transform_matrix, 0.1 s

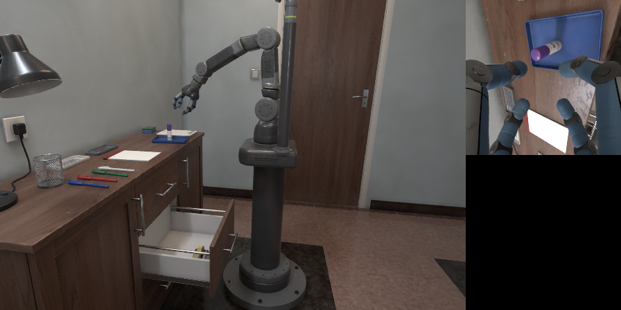R 506 -71 988, 55 -3 -84, -59 70 -41, 55, tips 0 -36 147, 35 0 147, 0 35 146, -36 0 146. Camera -62 1479 1164, 17 -95 -26, -98 -18 2
matrix: -0.594 -0.589 0.548 0.506 -0.717 0.696 -0.028 -0.071 -0.365 -0.409 -0.836 0.988; gripper: 0.055; thumb: 0.000 -0.036 0.147; index: 0.035 0.000 0.147; middle: 0.000 0.035 0.146; ring: -0.036 0.000 0.146

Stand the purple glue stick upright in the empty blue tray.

matrix: -0.595 -0.591 0.546 0.504 -0.717 0.696 -0.028 -0.071 -0.364 -0.408 -0.838 0.989; middle: 0.000 0.035 0.147
